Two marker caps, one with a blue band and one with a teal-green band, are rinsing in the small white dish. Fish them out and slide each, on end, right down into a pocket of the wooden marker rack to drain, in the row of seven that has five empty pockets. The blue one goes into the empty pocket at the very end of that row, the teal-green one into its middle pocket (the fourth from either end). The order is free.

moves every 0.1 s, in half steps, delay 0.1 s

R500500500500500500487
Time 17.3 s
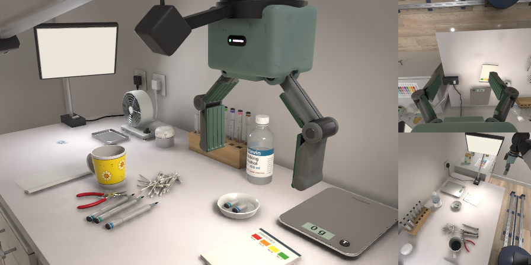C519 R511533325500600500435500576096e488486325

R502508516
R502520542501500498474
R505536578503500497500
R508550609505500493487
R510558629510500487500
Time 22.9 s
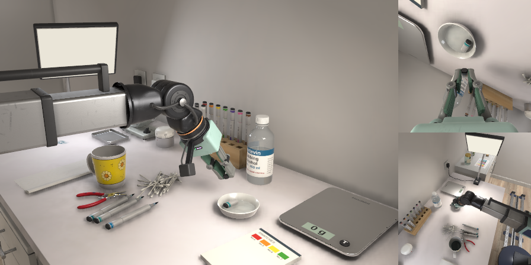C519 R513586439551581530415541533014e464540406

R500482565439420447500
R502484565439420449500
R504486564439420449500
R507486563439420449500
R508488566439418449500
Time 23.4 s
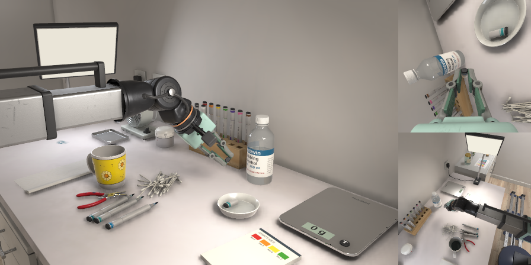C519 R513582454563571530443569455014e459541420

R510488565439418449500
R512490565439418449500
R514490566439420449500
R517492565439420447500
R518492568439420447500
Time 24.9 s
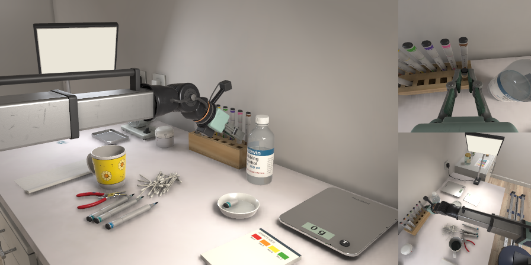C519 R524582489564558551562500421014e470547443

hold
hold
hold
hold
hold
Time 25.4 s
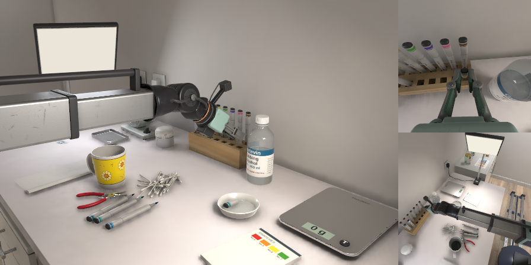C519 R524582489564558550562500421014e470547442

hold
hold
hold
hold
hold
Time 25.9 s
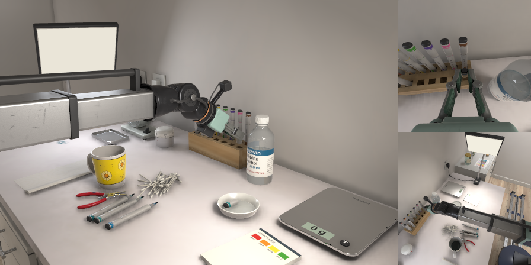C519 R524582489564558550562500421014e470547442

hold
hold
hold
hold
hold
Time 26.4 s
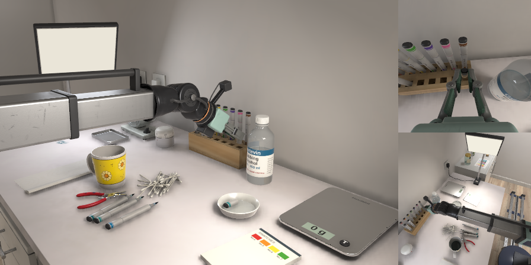C519 R524582489564558550562500421014e470547442

hold
hold
hold
hold
hold
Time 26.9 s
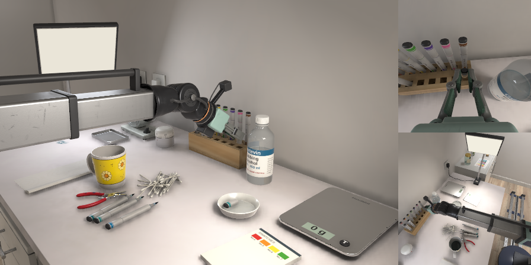C519 R524582489564558550562500421014e470547442

hold
hold
hold
hold
hold
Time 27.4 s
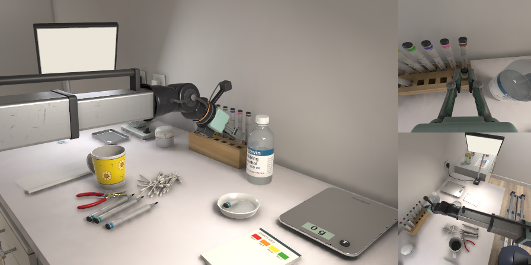C519 R524582489564558550562500421014e470547442

R501502498
R499506497501502498500
R500510496500502496500
R500512496
R499514497499502497500
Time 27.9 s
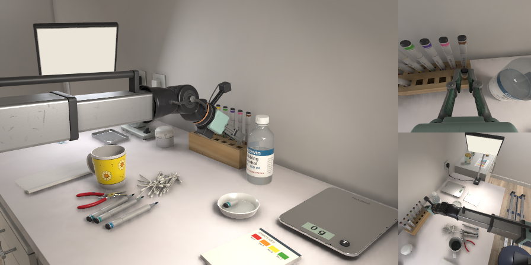C519 R524583488566557550561499421014e469549442

R501514498
R500514500
R500514500
R500514500
R500514500500500500510
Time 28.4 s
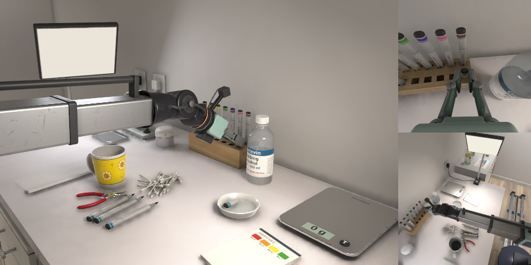C519 R524586488566556549561498420014e469552442

R500512500500500500507
hold
hold
hold
hold
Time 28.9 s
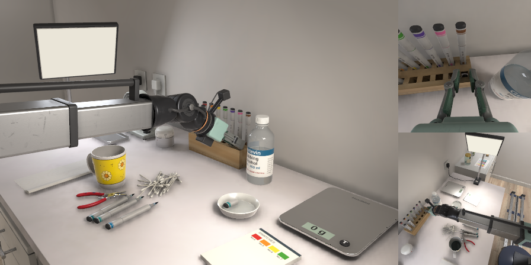C519 R524587488566556549561498420021e469553442

hold
hold
hold
hold
hold
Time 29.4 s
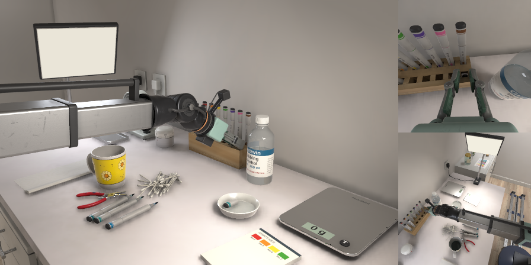C519 R524587488566556549561499420021e469553442

hold
hold
hold
hold
hold
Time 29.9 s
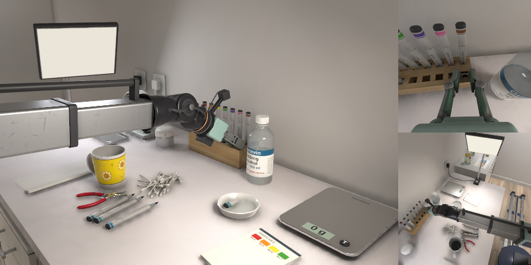C519 R524587488566556549561499420021e469553442

hold
R489486478502502501500
R479474455509510506500
R475470429525530519500
R479478418540552534496
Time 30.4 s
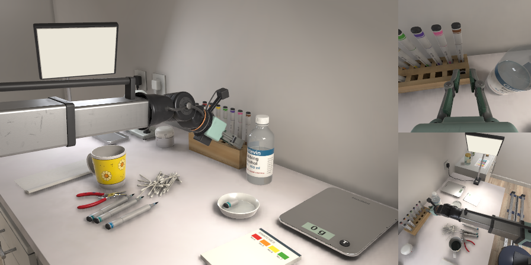C519 R522584482567556548556504417021e466550437

R487488421556570544500
R490494429562578549500
R493498437566582550500
R494502439567584553500
R495502442567586553500
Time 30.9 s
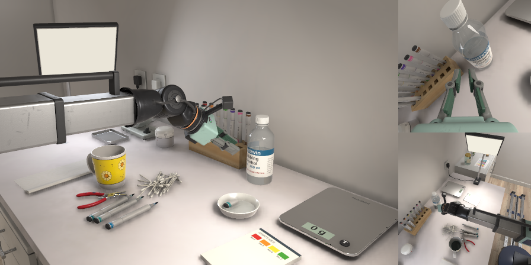C519 R519583467569562537498552415017e462546429

R495504442567586553500
R495502444567586553500
R495504444567584553500
R495504444567584553500
R495506442567584553500
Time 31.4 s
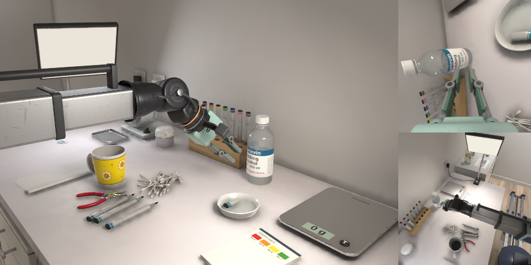C519 R518584455563573528435569468017e464541423

R495504444567584553500
R495504444567584553500
R495506444567584553500
R494510441565584552500
R494514435561580551500
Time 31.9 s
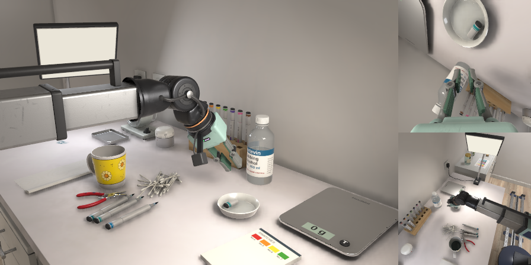C519 R517585443550581531417535543017e468539411

R494520431555572546500
R495530438540552534500
R496538451527532519500
R499532471
hold
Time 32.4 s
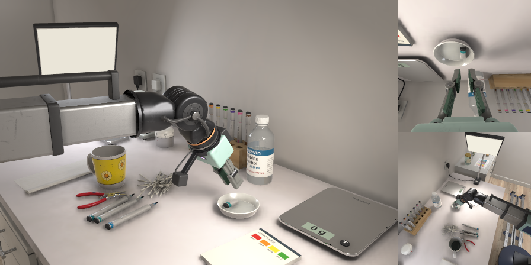C519 R516591431544582538435500576017e470543397

hold
hold
hold
hold
hold
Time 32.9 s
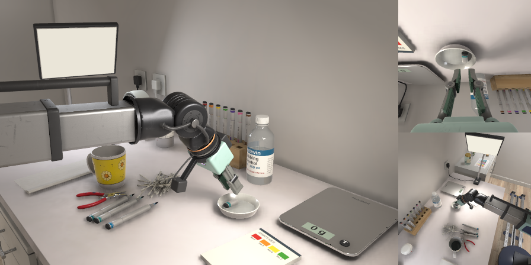C519 R516592431544582538435500576017e470544397

hold
hold
hold
hold
hold
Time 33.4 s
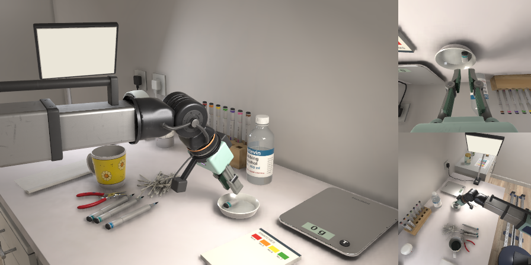C519 R516592431544582538435500576017e470544397

hold
hold
hold
hold
hold
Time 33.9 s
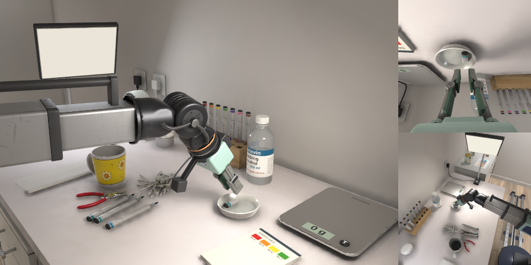C519 R516592431544582538435500576017e470544397

hold
hold
hold
hold
hold
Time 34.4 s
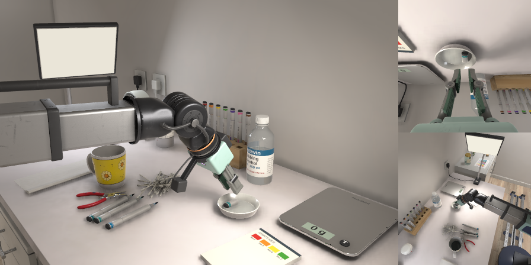C519 R516592431544582538435500576017e470544397

hold
hold
hold
hold
hold
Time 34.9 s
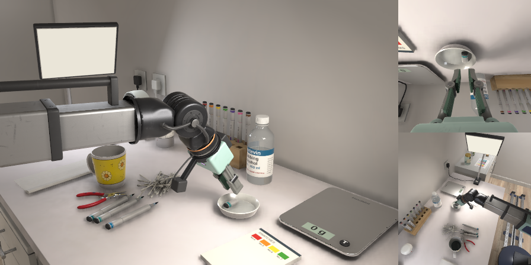C519 R516592431544582538435500576017e470544397

hold
hold
hold
hold
hold
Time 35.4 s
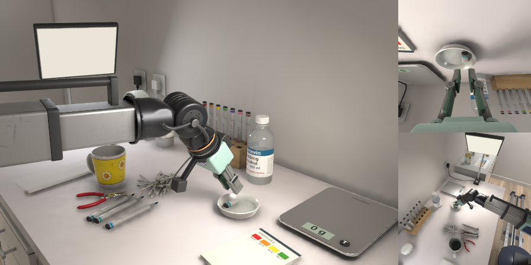C519 R516592431544582538435500576017e470544397

hold
hold
hold
hold
hold
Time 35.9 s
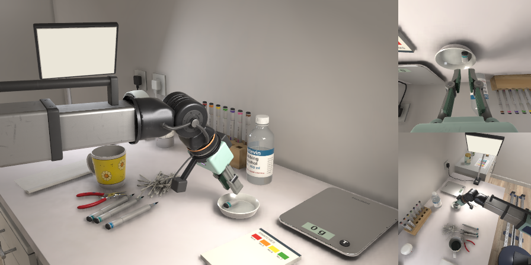C519 R516592431544582538435500576017e470544397

hold
hold
hold
hold
hold
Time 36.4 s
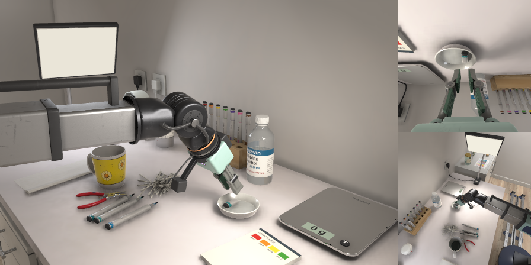C519 R516592431544582538435500576017e470544397

hold
hold
hold
hold
hold
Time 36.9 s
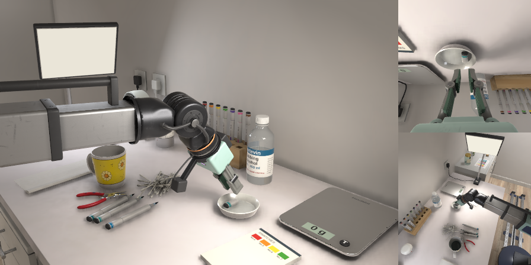C519 R516592431544582538435500576017e470544397

hold
hold
hold
hold
hold
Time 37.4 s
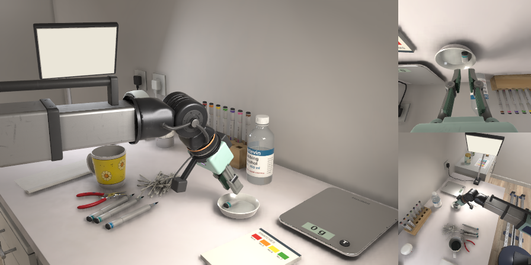C519 R516592431544582538435500576017e470544397

hold
R498518499499502502500
R498536499
R498544499
R501538498500502500500
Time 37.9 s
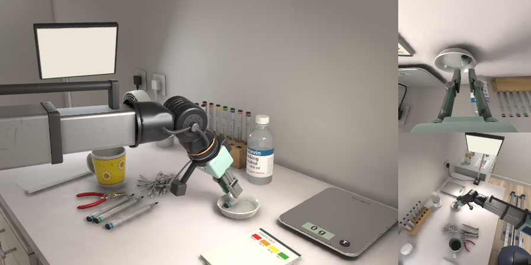C519 R516596431544582537435500576017e470547397

R502526494
R506518491
R509512489
R508508486
R501506487
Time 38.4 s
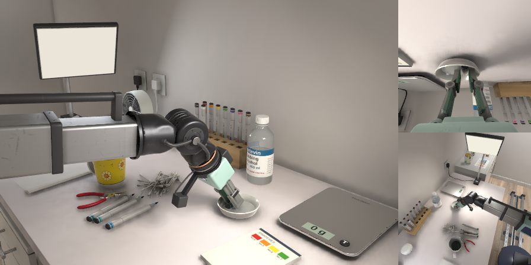C519 R517600429544582537436500577017e471551396

R494504489
R488502493
R490502494
hold
R496502498500500500493
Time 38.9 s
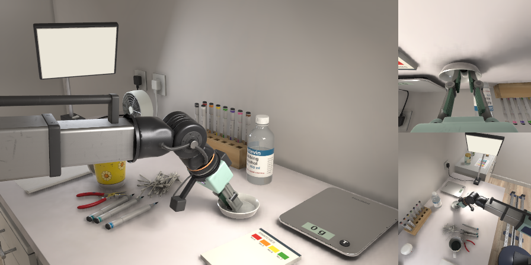C519 R516601427544582537436500577017e469551394

R500500500
hold
hold
hold
hold
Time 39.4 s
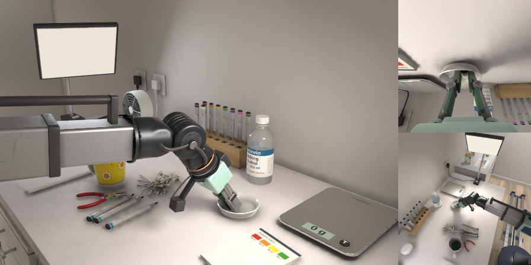C519 R516601427544582537436500577014e469551394

R500500500500500500496
R500500500500500500505
hold
hold
hold
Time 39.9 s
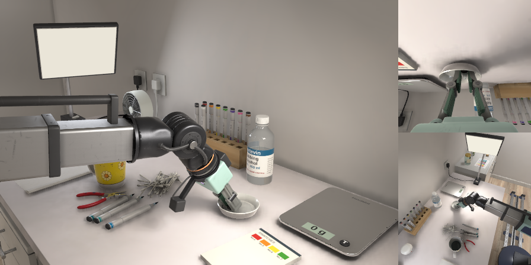C519 R516601427544582537436500577014e469551394

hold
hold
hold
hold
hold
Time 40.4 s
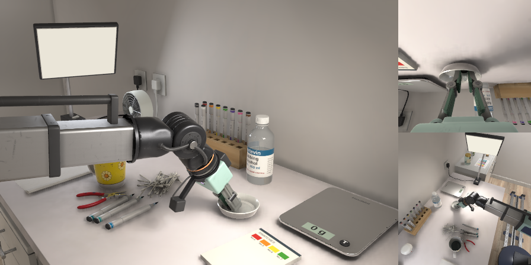C519 R516601427544582537436500577014e469551394

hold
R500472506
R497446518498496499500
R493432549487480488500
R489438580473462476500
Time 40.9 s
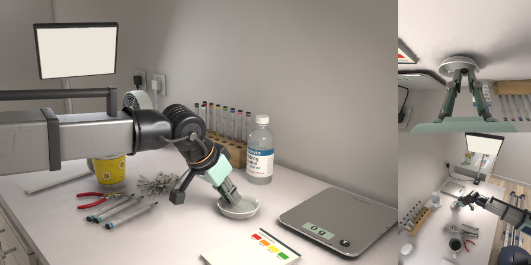C519 R515594430544582537434502575014e469546397

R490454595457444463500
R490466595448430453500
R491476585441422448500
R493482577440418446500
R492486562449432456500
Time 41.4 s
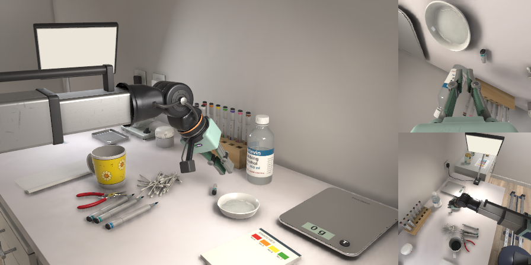C519 R513586449554579531416547528009e463541416

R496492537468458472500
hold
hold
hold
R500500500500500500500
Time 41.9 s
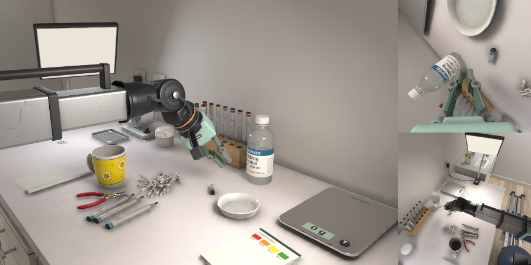C519 R513585453558576530420559505009e461541420

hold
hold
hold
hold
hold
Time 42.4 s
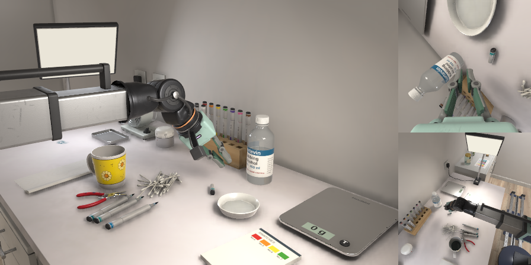C519 R513585453558576530420559505009e461541420

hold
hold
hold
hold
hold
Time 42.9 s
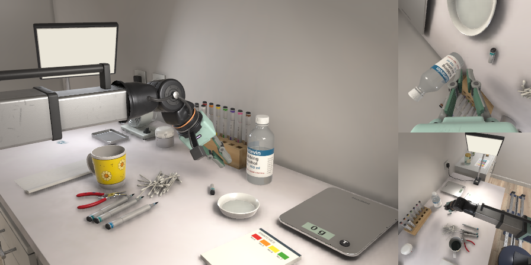C519 R513585453558576530420559505009e461541420

hold
hold
R490506494507496516517
R477514487515492532500
R471524482525488555500
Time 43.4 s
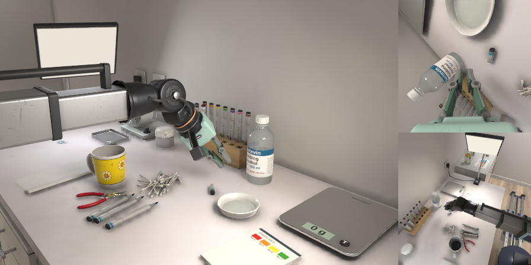C519 R511586453552579533416553505020e463541418

R468530483532484569500
R474532489536482577500
R477534493535480574500
R484538496525484555500
R491544496515490532500
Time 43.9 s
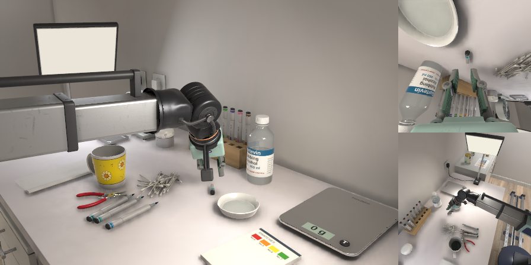C519 R506593450506583555400506501026e481545406

R494540498507496514500
R496532498
R494520500
R491508501
R489504500
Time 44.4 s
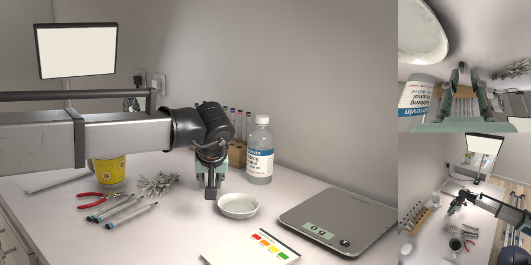C519 R505599450500582558400500499026e484550404

R489502500
hold
R496500500
hold
hold
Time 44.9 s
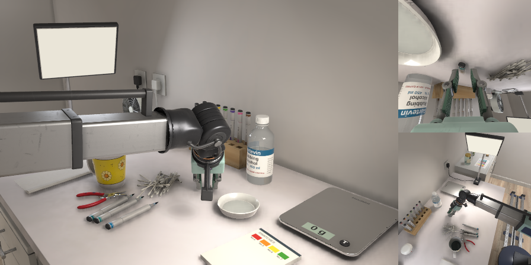C519 R503600450500582558400500499026e482551404

hold
hold
hold
hold
hold
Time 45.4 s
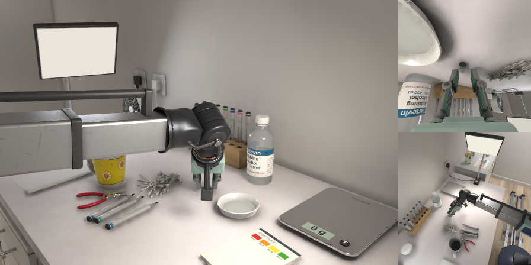C519 R503600450500582558400500499026e482551404

hold
hold
R502504494
R503506488499500502500
R504510484
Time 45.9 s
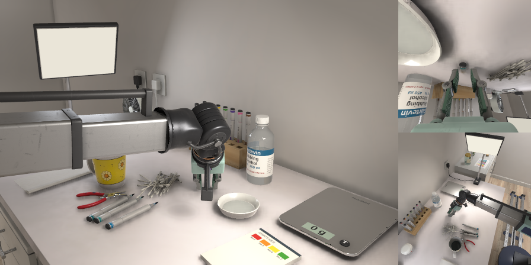C519 R503600449500582558400500499026e482551404

R503508486
R503508493
R502504496
hold
hold
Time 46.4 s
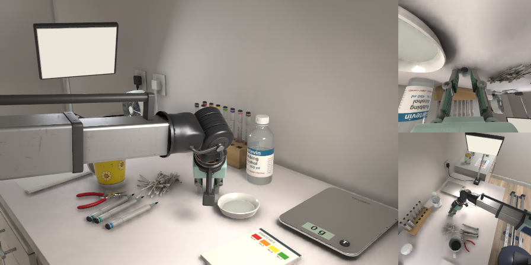C519 R504601447499582557400499499026e483552402

R500500500500502500484
hold
hold
hold
hold
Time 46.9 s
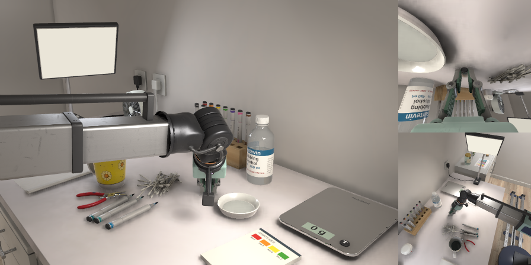C519 R504601447500582557400499500014e482552402

hold
R500500500500500500496
R500500500500500500505
hold
hold
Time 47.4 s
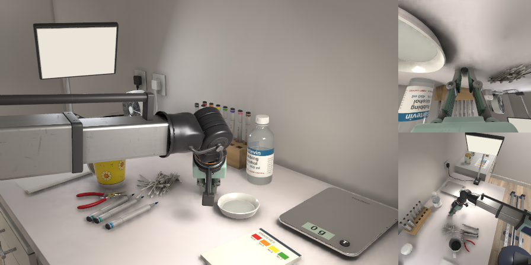C519 R504601447500582557400499500014e482552402

R500474504499498497500
R498448514498494495500
R501430541491478479500
R501434567483460461500
R504450581474442442500
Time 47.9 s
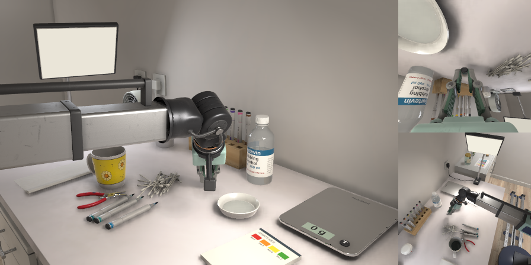C519 R504592452502584554401509490014e481543408

R503464579468430429500
R504474571466424424500
R503478566465422421500
R505480567465422421500
R505480569465422421500
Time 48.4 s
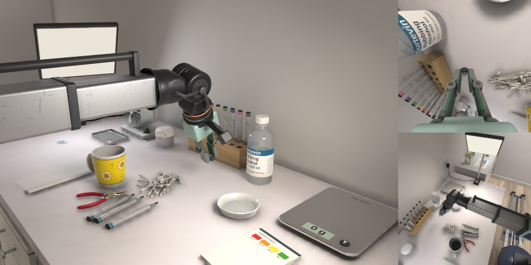C519 R505586468524588540437546437014e472536429

R505482569465422421500
R505482569465422421500
R505482569465420421500
R505482569465420421500
R504484571465420421500
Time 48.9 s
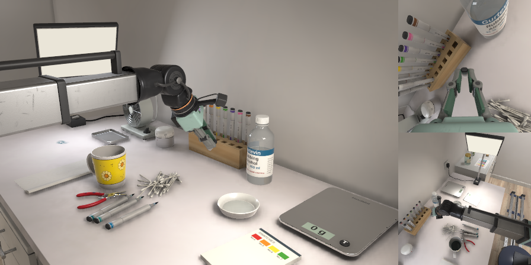C519 R506582482550577541511541409014e460538441

R505486573466422424500
R506488582468428429500
R509490590474438437500
R514504583483458456500
R516516567490476477500
